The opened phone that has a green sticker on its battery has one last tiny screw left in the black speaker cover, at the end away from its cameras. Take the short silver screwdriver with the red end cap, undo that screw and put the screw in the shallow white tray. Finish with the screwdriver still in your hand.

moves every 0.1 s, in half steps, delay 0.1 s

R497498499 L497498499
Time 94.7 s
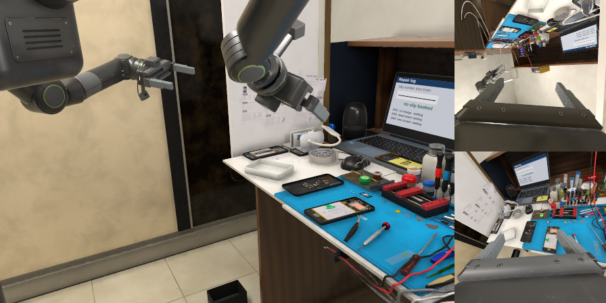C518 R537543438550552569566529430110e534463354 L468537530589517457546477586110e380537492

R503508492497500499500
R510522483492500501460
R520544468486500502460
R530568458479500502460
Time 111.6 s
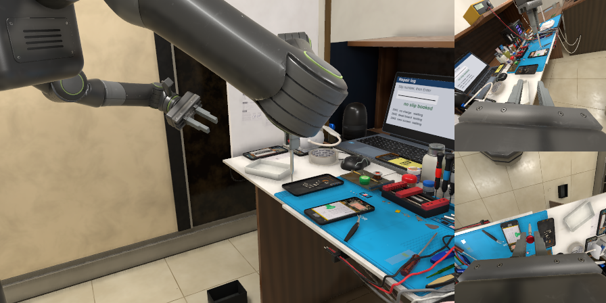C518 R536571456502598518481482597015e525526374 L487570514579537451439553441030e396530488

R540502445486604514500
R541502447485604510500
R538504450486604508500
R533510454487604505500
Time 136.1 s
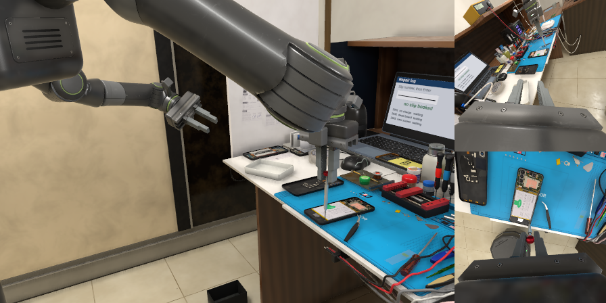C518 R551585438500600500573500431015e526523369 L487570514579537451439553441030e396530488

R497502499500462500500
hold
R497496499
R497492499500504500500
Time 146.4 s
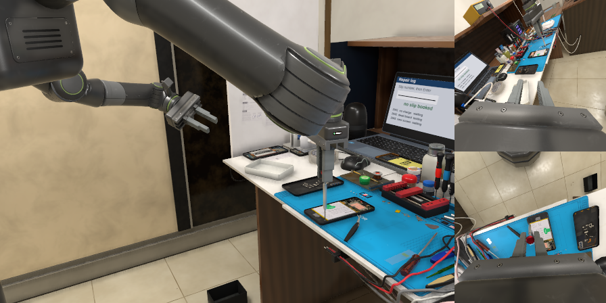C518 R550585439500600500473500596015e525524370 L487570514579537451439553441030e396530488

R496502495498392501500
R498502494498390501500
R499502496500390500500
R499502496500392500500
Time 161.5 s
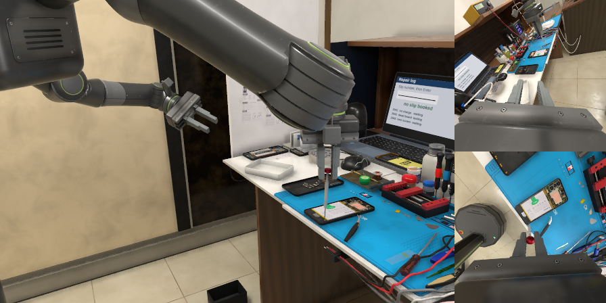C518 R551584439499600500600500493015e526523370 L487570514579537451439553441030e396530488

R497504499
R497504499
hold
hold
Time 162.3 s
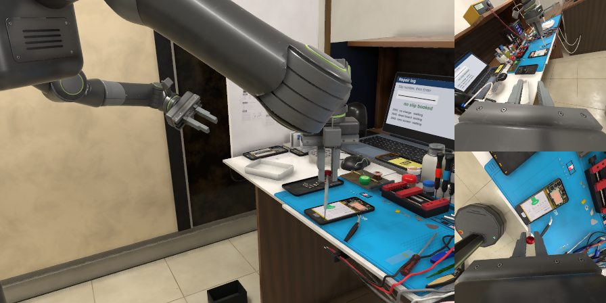C518 R551585439499600500600501493015e525524370 L487570514579537451439553441030e396530488

R499498498
R499492498
R497484499
R497478499500496500500
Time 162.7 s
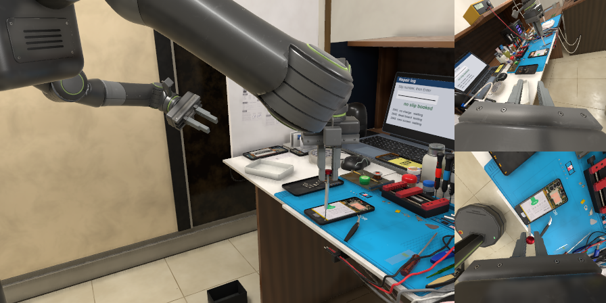C518 R552584439499600500600501493015e526523370 L488570514579537451439553441030e396530488

R497470499502476499500
R494464500502450499500
R487462510504426499500
R479462522506410498500
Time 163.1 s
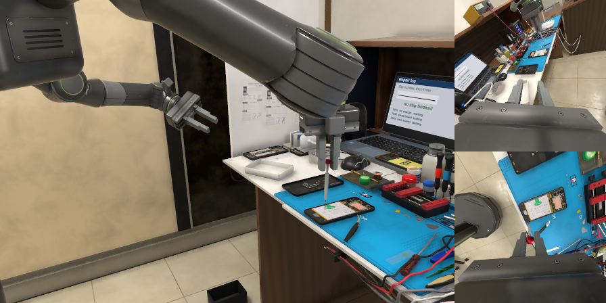C518 R551579439500600501599500512015e528519369 L487570514579537451439553441030e396530488

R469472534509404496500
R462486544513402495500
R458494545514402492500
R460494544513404488500
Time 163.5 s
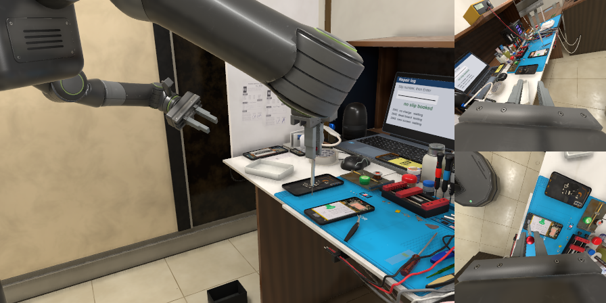C518 R544574448501600509559492580015e529519370 L487570514579537451439553441030e396530488

R460492544512404487500
R458492545513404484500
R458494545513404480500
R458494545513404478500
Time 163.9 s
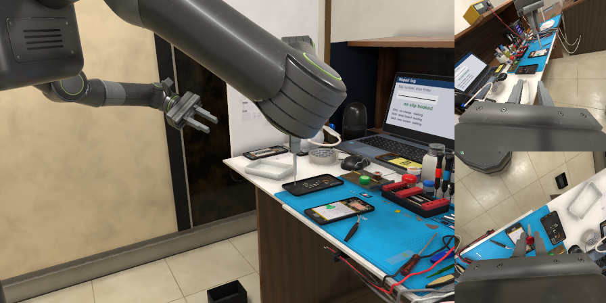C518 R536572458502598520489481598015e525526374 L487570514579537451439553441030e396530488

R460492544512404476500
R459492542511406474500
R459492542510406472500
R458492545511406468500
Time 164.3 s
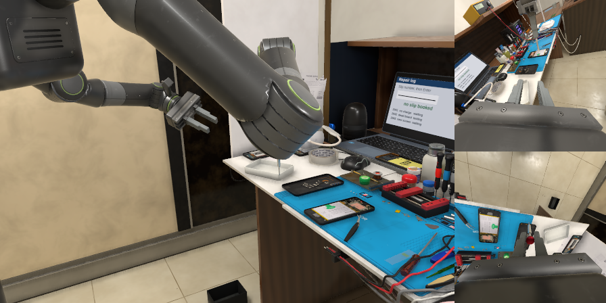C518 R527571468502595530424482563015e519535379 L487570514579537451439553441030e396530488

R458492545512408465500
R458492545511410463500
R460492544510410461500
R460492544511410459500
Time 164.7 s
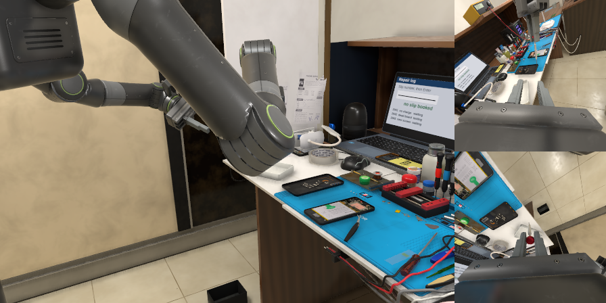C518 R518570478503592540400504498015e511544387 L487570514579537451439553441030e396530488

R459492542512412456500
R457492543511412452500
R457492543510414451500
R458492545509416449500
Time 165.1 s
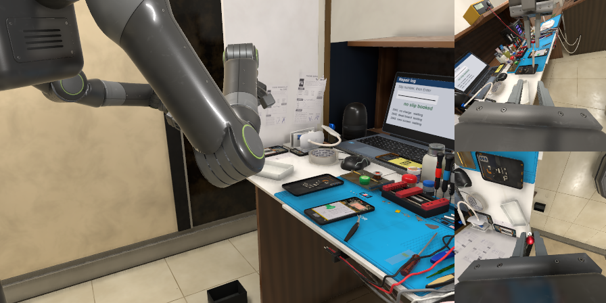C518 R509568488503587550430538439015e500551394 L487570514579537451439553441030e396530488

R460492544511416446500
R459492542510418444500
R459492542509420442500
R460490540508422441500
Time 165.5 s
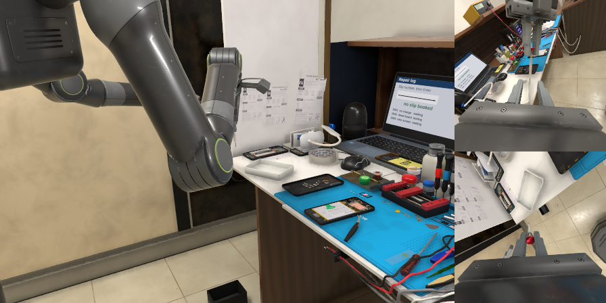C518 R501567498504581559498559419015e488557402 L487570514579537451439553441030e396530488

R460490535506422439500
R461492531502424441500
R462494524501436448500
R465494521501452459500
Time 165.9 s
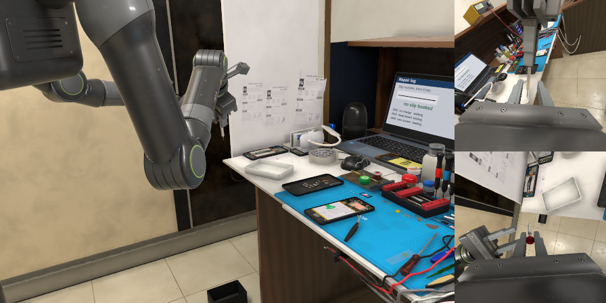C518 R493566506504577564565546440015e475560409 L487570514579537451439553441030e396530488

R468494517499474477500
R469494515500490494500
R475494512500498500500
R482496509 L497496497499500498470
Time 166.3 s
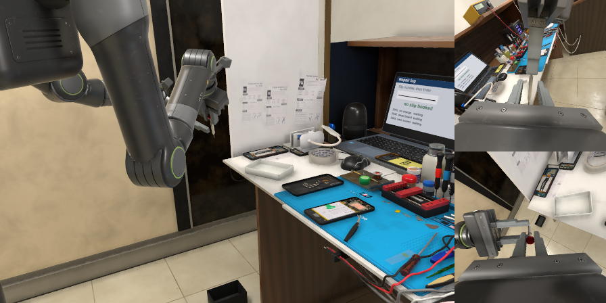C518 R486565510504577564580536452015e466561414 L487570514579537451439553441030e396530488

hold
R496498500
hold
hold
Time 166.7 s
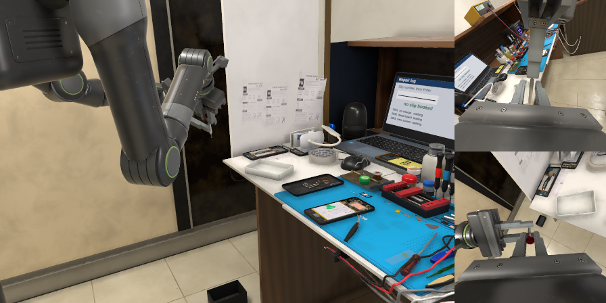C518 R485564511504577564580536452015e463560416 L487570514580536451440553440013e396530488

hold
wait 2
R497498497500500500513
L497496497500498500500
hold
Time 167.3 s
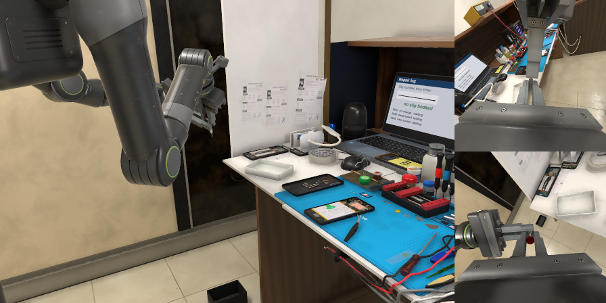C518 R485564511504577564580536452015e463560416 L487570514579536451439553441007e396530488

hold
hold
L497498497
R498494494
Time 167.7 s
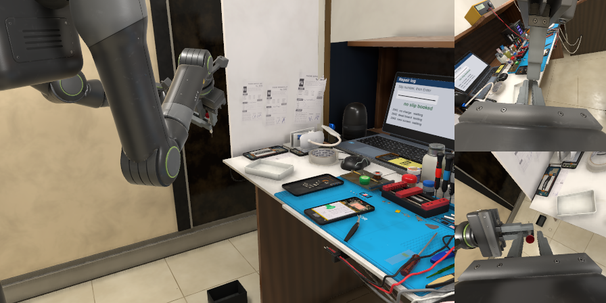C518 R485564511504577564580536452028e463560416 L487570514580536452440553440007e396531487

R497484486
R507476474
R523476461
R541486453
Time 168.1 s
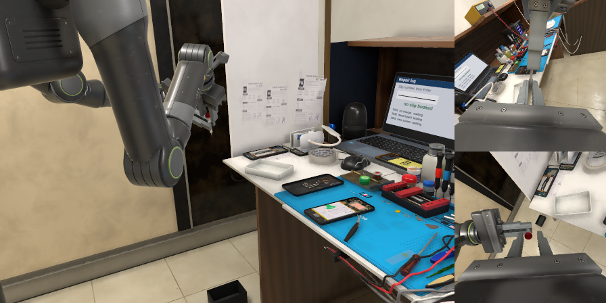C518 R486561507504577564580536452028e465561415 L487570514580536452440553440007e396531487

R559498453
R564508450500508504500
R560518446500522515500
R554524441502538525500
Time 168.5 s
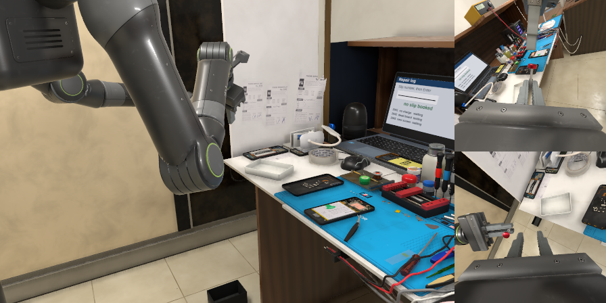C518 R499562496505577564576538448028e484559402 L488570514580536452440553440007e396531487

R549528439501550534500
R546530438501558539500
R548532437503560540500
R548532437503560540480
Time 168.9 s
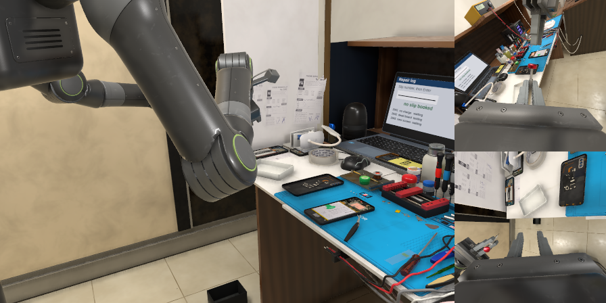C518 R511568483508578562538555426028e497552383 L487570514580536452440553440007e396531488

R548532437503560540500
R548532437505560539500
R546530438507560538500
R546530438507560538500
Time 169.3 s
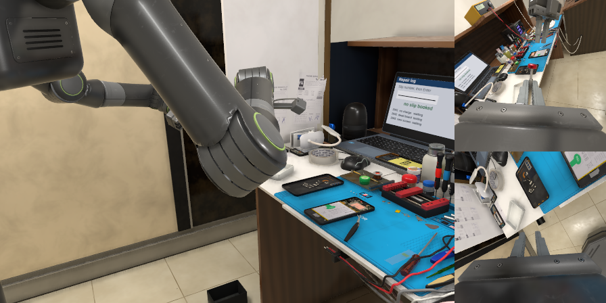C518 R522576470512579560485561422013e505542366 L487570514580536452440553440007e396531488

R546530438507562538500
R548532437506562536500
R548532437506560536500
R547530436508562536500
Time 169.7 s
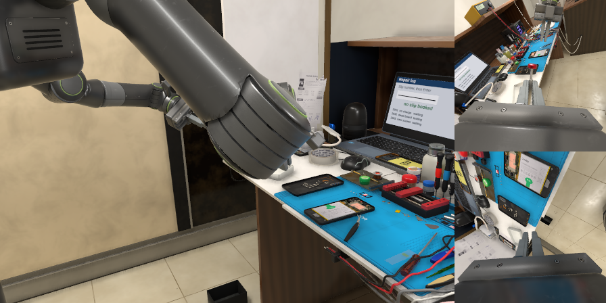C518 R533584456516580557436552444007e510531354 L487570514580536452440553440007e396530488

R545530436510562535500
R544532439510562535500
R545534441511562537500
R540538454512560536500
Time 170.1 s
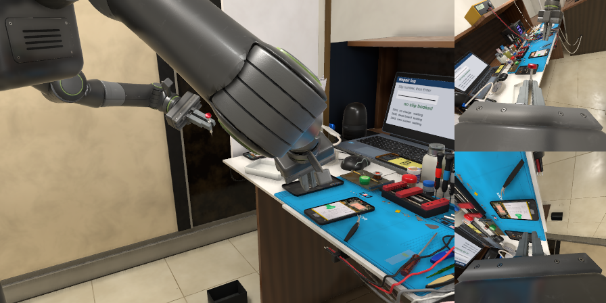C518 R544591442520581555406532486007e512522347 L487570514580536452440553440007e396530488

R530542477512560536500
R517544495511554532500
R509540507510544526500
R504534511507530517500
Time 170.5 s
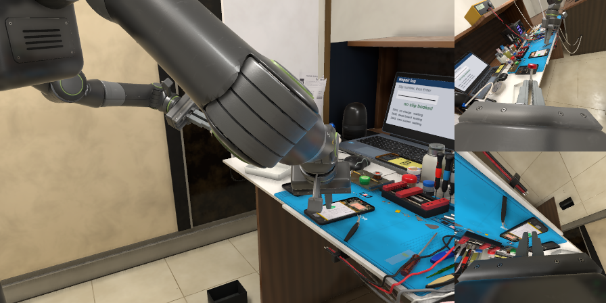C518 R550601438521582553404506529007e510525347 L487570514580536452440553440007e396530488

R502528510503512507500
R499520507
R499508503
hold
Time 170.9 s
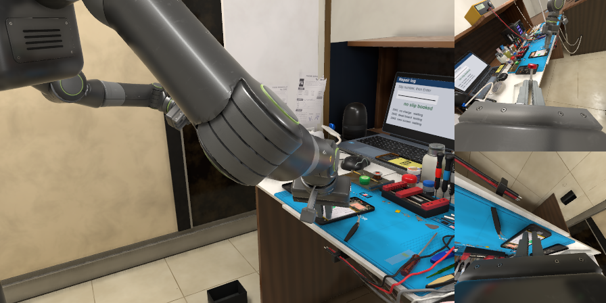C518 R551607440521582553407499538007e507532351 L487570514580536452440553440007e396530488

hold
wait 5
R498500501
R501502502
R500504500
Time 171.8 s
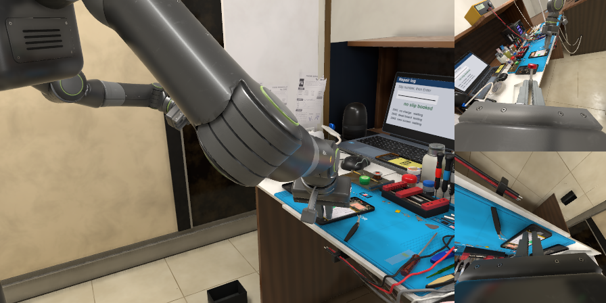C518 R551607441521582553407500537007e507532352 L487570514580536452440553440007e396530488

R497504499
R496502500
hold
hold
hold
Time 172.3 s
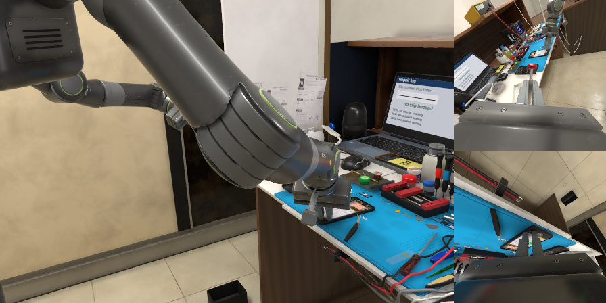C518 R551608441521582553407500537007e506533353 L487570514580536452440553440007e396530488

R497498499500500500497
hold
hold
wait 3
R497496499
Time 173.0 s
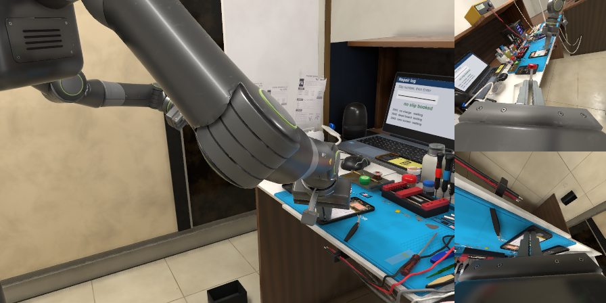C518 R551608441521582553407500537002e506533353 L487570514580536452440553440007e396530488

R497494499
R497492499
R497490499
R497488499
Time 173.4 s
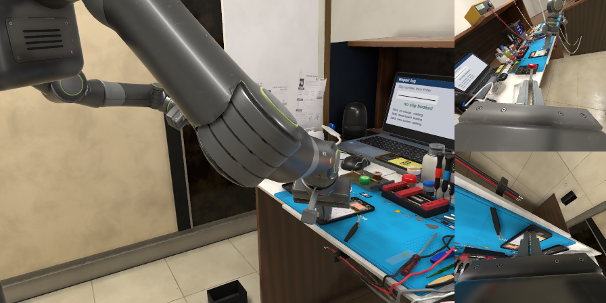C518 R551607441521582553407500537002e507533352 L487570514580536452440553440007e396530488

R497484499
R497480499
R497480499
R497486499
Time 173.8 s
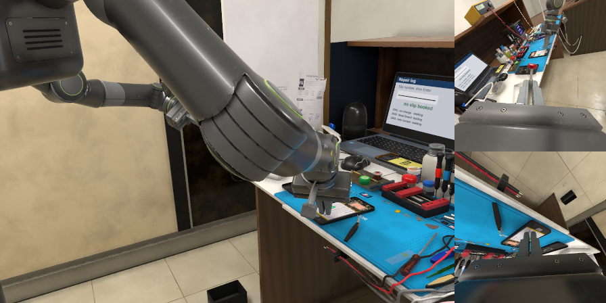C518 R551604441521582553407500537002e508531351 L487570514580536452440553440007e396530488

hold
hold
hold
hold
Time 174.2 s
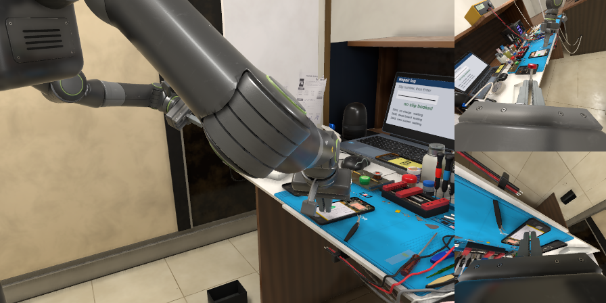C518 R551603441521582553407500537002e509529351 L487570514580536452440553440007e396530488

R497480499
R497464503
R494458517500502500500
R489460537
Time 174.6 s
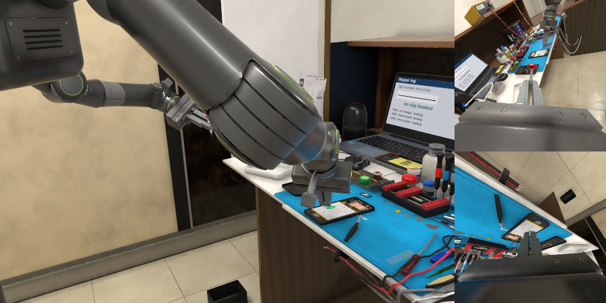C518 R551598441521582553407500538002e511527350 L487570514580536452440553440007e396530488

R482476557500502500500
R477492572500504500500
R474496580
R474496580500504500500
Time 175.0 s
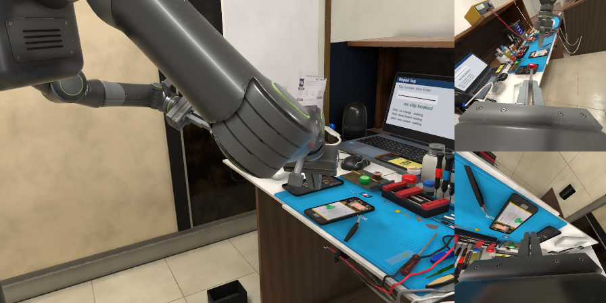C518 R548594453522582553408500540002e511532357 L487570514580536452440553440007e396530488

R477498576500504500500
R477498576500504500500
R476498579502504499500
R476498579502504499500
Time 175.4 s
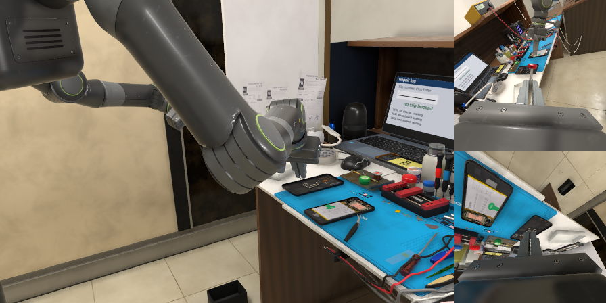C518 R542594473524582552409499542002e506544372 L487570514580536452440553440007e396531488

R475498577499504498500
R475496577499504498500
R475496577500504500500
R477496576500504500500
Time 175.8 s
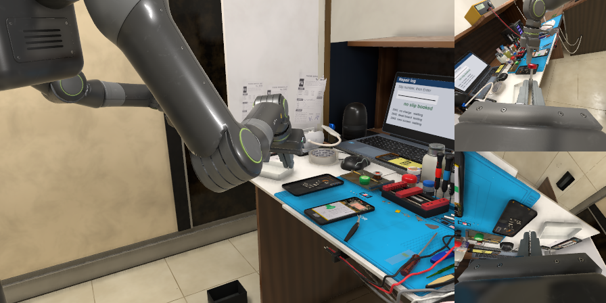C518 R537594491526582551411500545002e499552391 L487570514580536452440553440007e396531488

R477498576500504500500
R476498579500504500500
R476496579500504500500
R476498574502504499500
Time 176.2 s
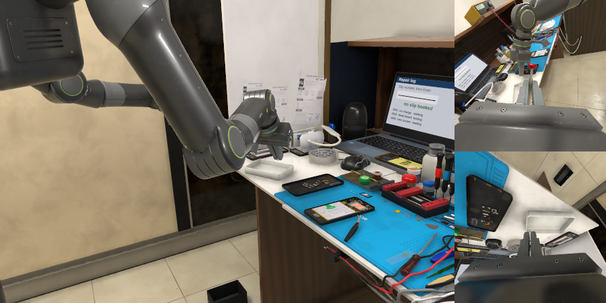C518 R533594508527582550412500548002e493554409 L487570514580536452440553440007e396531487

R479508567502504499500
R483520554
R489528530
R494532507
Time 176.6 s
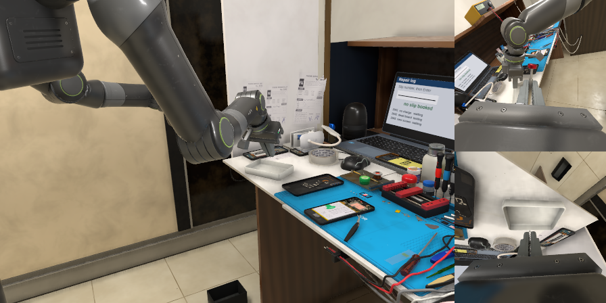C518 R529598522528582550413499550002e489553424 L487570514580536452440553440007e396531487

R499520496
hold
hold
hold
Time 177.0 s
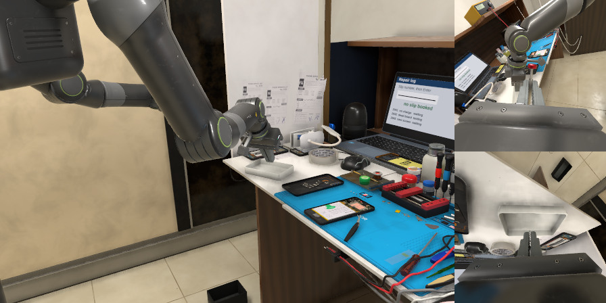C518 R529601522528582550413499550002e487553425 L488570514580536452440553440007e396531487

R497516499
R497534499
R497532499
R497520499
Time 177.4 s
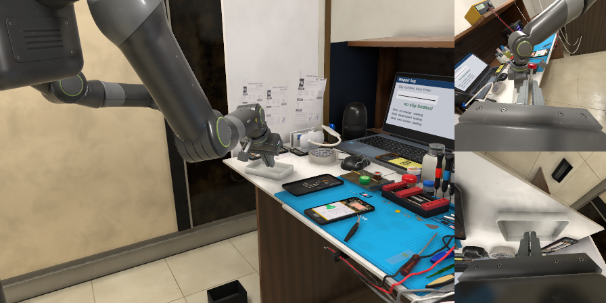C518 R529607522528582550413500550002e487553426 L487570514580536452440553440007e396531487

R497510499
R497506499
hold
hold
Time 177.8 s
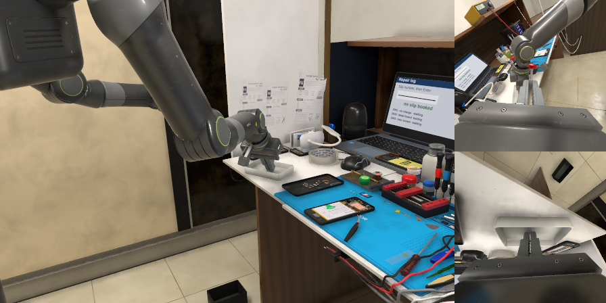C518 R529609523528582550413500550002e487553427 L487570514580536452440553440007e396531487

hold
R497502497498500501518
hold
hold
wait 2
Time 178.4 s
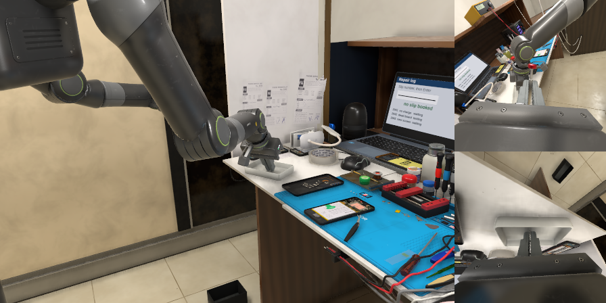C518 R529609523528582550413500550003e487552427 L487570514580536452440553440007e396531487

R497498499
hold
R497494499
R497488497
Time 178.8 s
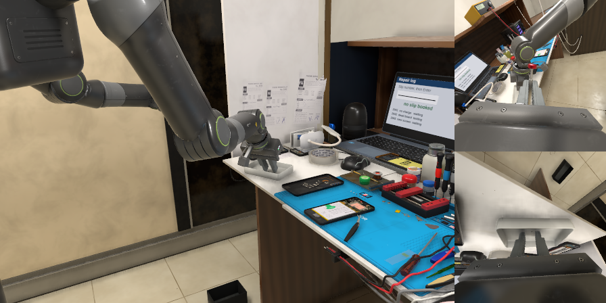C518 R529609522528582550413500550020e487552427 L487570514580536452440553440007e396531487

R498478494
R495468493
R492452490
R491438489
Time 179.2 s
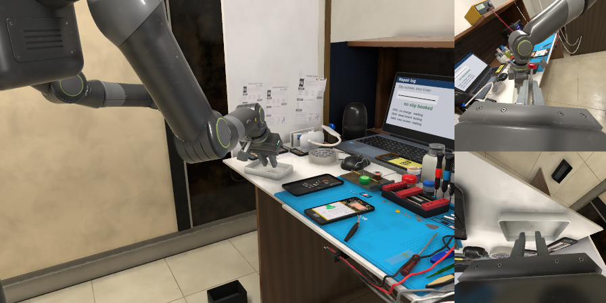C518 R528604522528582550413500550020e487553425 L487570514580536452440553440007e396531487

R493434488
R493438488
R494454491
R495470493
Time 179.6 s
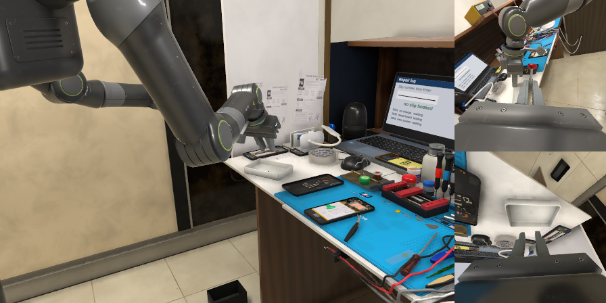C518 R527592519528582550413500550020e488554422 L487570514580536452440553440007e396531487

R497484497
hold
hold
hold
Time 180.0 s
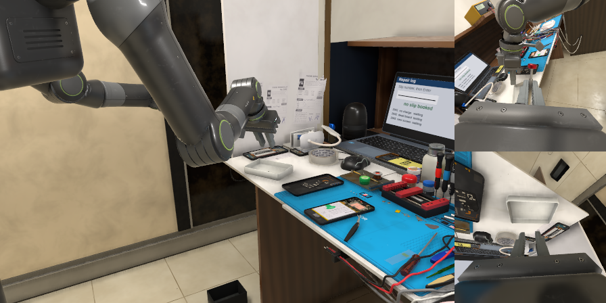C518 R527588519528582550413500550020e489553422 L487570514580536452440553440007e396531487

hold
hold
hold
hold
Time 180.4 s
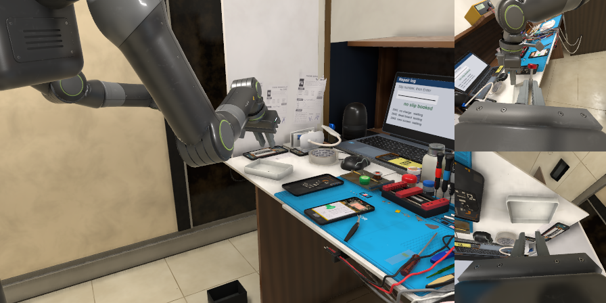C518 R527588519528582550413500550020e489553422 L487570514580536452440553440007e396531487

hold
hold
hold
hold
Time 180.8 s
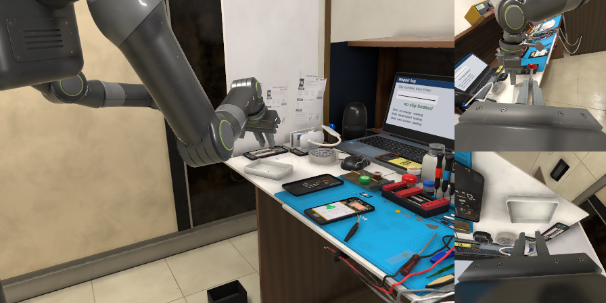C518 R527588519528582550413500550020e489553422 L487570514580536452440553440007e396531487

done
